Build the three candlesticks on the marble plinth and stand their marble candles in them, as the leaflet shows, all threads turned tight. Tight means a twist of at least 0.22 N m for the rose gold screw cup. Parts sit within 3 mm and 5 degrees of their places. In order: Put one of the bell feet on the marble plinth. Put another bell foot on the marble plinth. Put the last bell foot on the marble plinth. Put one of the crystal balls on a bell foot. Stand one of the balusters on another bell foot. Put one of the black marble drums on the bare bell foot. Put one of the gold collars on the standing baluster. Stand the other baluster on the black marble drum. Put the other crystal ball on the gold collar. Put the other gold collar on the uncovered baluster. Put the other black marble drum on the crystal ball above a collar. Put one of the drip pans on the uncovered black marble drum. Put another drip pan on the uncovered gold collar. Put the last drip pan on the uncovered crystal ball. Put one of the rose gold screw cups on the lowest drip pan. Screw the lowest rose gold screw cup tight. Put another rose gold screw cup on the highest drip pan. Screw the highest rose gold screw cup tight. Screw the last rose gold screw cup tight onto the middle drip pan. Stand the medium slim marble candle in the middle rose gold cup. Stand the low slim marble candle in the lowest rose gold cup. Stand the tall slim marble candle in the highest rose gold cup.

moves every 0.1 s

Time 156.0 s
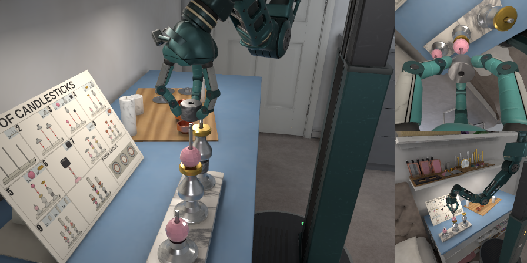C526 R497560399500600500596500528035t500475652i523513652m477513652e542537453

Ri486490493m514490493
R499502500i486490493m514490493
R499504501i486490493m514490493
R499506501i486490493m514490493
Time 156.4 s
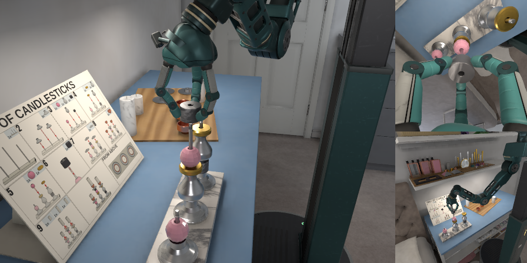C526 R496562400500600500596500528035t500475652i523513652m477513652e542537454

R500506501i486490493m514490493
R500505500i486490493m514490493
R500505500i486490493m514490493
R500506500i486489493m514490493
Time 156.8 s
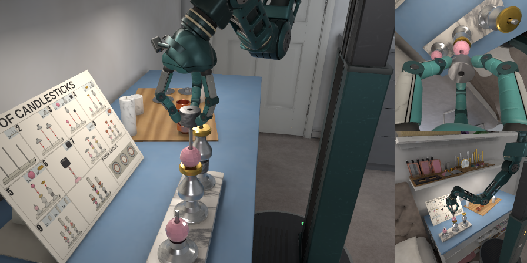C526 R496564400500600500596500528035t500475652i523513652m477513652e542538454

R500506501i486489493m514490493
Ri486489493m514490493
Ri486489493m514490493
Ri486489493m514490493
Ri486489493m514490493
R500500500i486489493m514490493
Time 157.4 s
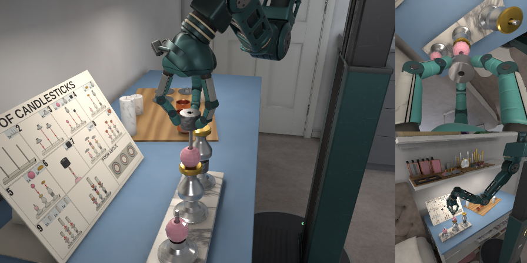C526 R496565400500600500596500528035t500475652i523513652m477513652e543539455

R500508500i486489493m514490493
R501519500i486489493m514490493
R501525500i486489493m514490493
R500526500i486489493m514490493
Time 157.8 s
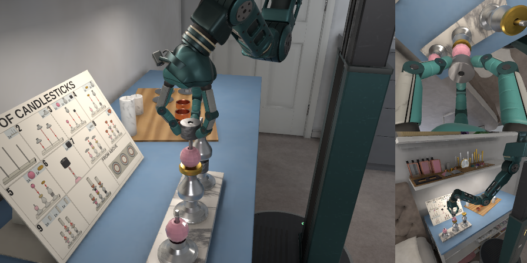C526 R496572400500600500596500528035t500475652i523513652m477513652e544540457

R500519500i486489493m514490493
R500511500i486489493m514490493
Ri486489493m514490493
R500501501i486489493m514490493
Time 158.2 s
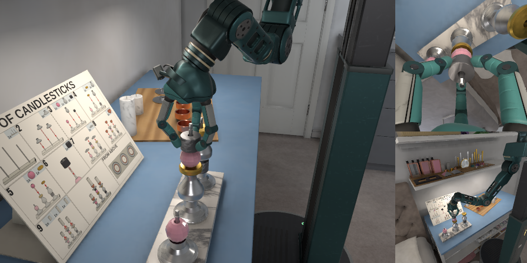C526 R496578400500600500596500528035t500475652i523513652m477513652e545542459

Ri486489493m514490493
Ri486489493m514490493
R500500500t500510496i488490494m512491494
Rt500504499i495496498m505496498
R500499500t500499500i501500500m499500500
R500498500t500499500
R500497500t500498500i501501500m499501500
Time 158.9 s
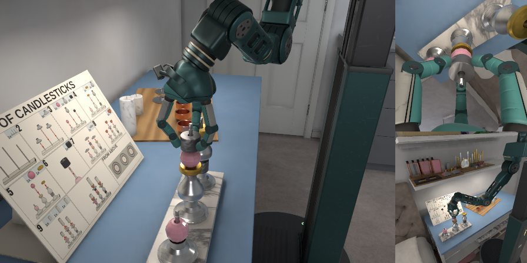C526 R496578400500600500596500528039t500473652i524514652m476514652e545542459

R500487500t500498500i502501500m498501500
R500473500t500499500i501500500m499500500
R500464503t500499500i501501500m499501500
R499463507500501499500t500499500
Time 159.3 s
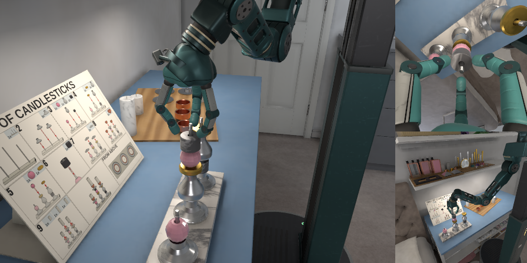C526 R496568400499600500596501528042t500471652i526515652m475515652e543540456

R495471521500504499500t500498500
R491479537500507500500
R489489550501510500500
R489494554501511499500m499500500
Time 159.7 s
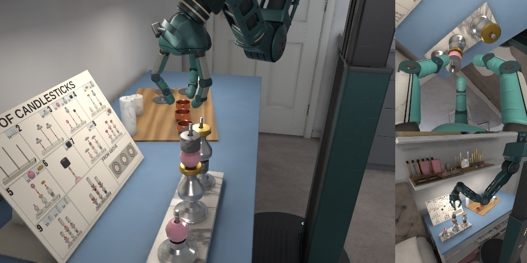C526 R493558413499600499598501519044t500470652i526515652m474515652e541541460

R489499556500511499500
R488502556500512500500
R489506556501512500500i501500500
R489509556501512500500
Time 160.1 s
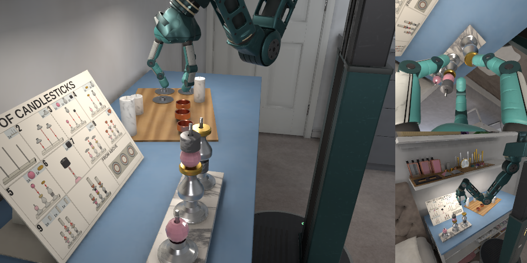C526 R488559437500600499600500502044t500470652i526515652m474515652e540547472

R489511555501511500500
R489513554501511500500
R490514553501511500500
R490516553501511500500
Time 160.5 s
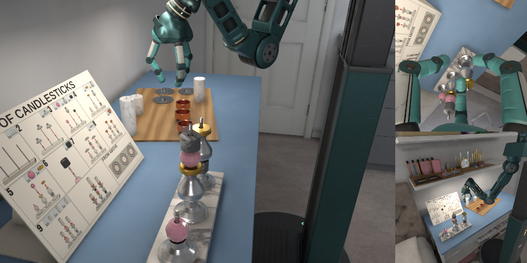C526 R484564460500600499599500486045t500470652i527515652m473515652e542552484

R490517553501511500500
R490518554500511500500
R490517553500511500500
R490517553501511500500
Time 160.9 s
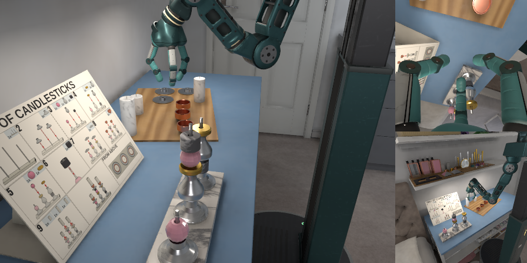C526 R480572482501600499595499470045t500470652i527515652m473515652e545554494

R490517553501511501500
R490517554501512501500
R490515554501512500500
R491514553501511500500
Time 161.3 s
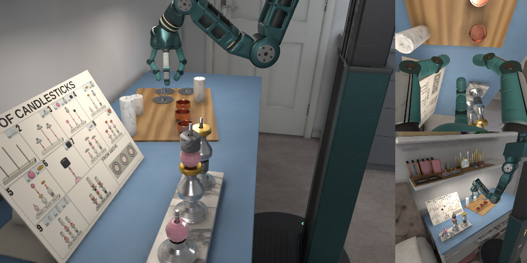C526 R475579505501600499589499454045t500470652i527515652m473515652e547555501

R490514553501511501500
R490514555500511501500
R490514555500511500500
R491513554501511500500
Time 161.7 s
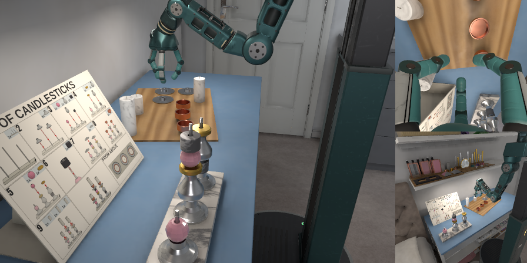C526 R471585528500600499580499441045t500470652i527515652m473515652e544554507

R491513554501511501500
R491514554501511501500
R491514554501511500500
R491515554501510500500
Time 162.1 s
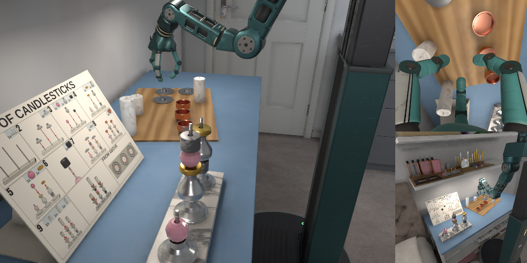C526 R468591551500600499570499428045t500470652i527515652m473515652e539551515

R491516554501510500500
R491518553501511500500
R492520551501510501500
R493523548501509501500
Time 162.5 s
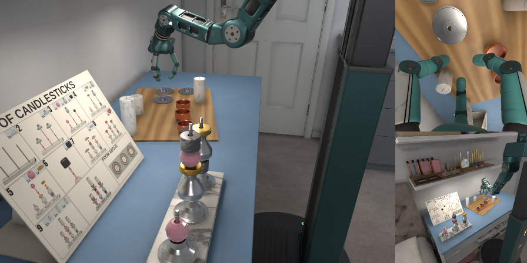C526 R464598573500600499558499419045t500470652i527515652m473515652e531545526

R495524536501507501500
R496522522501505500500
R497515509
R498506502
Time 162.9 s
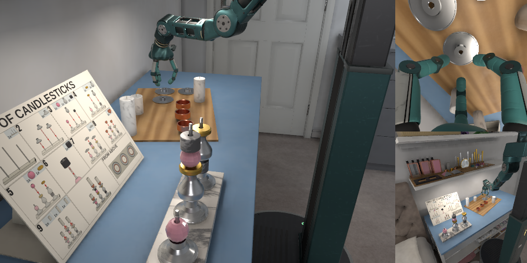C526 R463607584500600499552499415045t500470652i527515652m473515652e525540533

hold
hold
hold
R500500500
